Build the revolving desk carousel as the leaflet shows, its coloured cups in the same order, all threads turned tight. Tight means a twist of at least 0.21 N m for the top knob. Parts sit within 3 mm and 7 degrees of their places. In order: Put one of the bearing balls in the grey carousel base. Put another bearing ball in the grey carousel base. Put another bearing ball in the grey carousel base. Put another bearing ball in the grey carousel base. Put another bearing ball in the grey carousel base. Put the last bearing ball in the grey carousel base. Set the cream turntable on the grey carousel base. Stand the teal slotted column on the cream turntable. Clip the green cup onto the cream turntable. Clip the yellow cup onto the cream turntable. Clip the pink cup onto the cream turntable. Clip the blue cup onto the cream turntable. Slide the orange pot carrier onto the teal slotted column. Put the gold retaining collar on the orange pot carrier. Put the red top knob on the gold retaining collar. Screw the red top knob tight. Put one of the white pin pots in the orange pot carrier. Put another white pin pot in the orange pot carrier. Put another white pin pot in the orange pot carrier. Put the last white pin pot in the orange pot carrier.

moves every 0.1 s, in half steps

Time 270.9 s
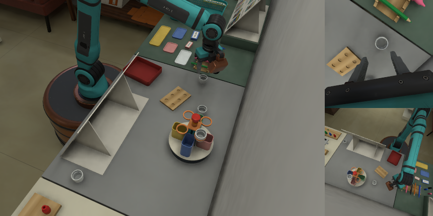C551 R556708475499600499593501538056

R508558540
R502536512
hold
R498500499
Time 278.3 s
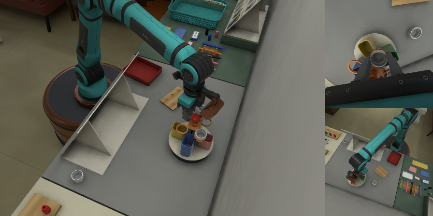C551 R531694397500600500561500579039

R500498503500500500510
hold
hold
R498496501
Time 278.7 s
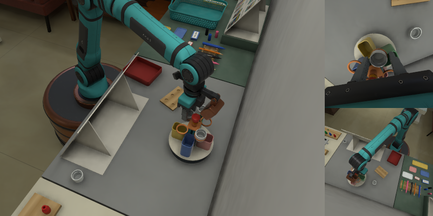C551 R531694397500600500561500579049

R498492501
R500474503
R503454508500498500500
R514448525500492500500
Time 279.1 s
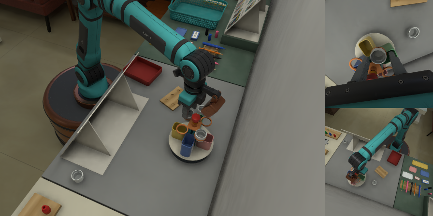C551 R531689398500600500560500580049

R527462548500482500507
R547494580500470500500
R562524601498458501500
R569560608500452500500
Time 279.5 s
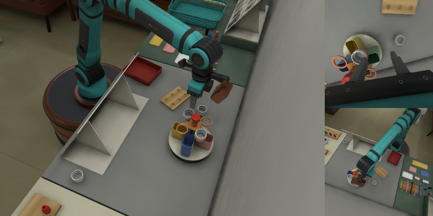C551 R540689411499600500544501590056

R567586602500448500500
R557604588501452497500
R547610572501456497500
R530596548501472498500
